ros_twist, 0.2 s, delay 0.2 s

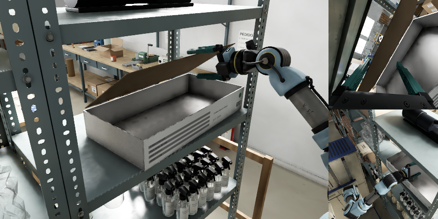R 636 -499 216, 98 7 -21, -17 -38 -91, 80. Camera 116 139 431, 66 -63 -42, -69 -72 0

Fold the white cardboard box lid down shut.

twist: {linear: {x: -0.079, y: -0.007, z: -0.067}, angular: {x: -0.03, y: 0.62, z: -0.01}}
gripper: {position: 0.080}
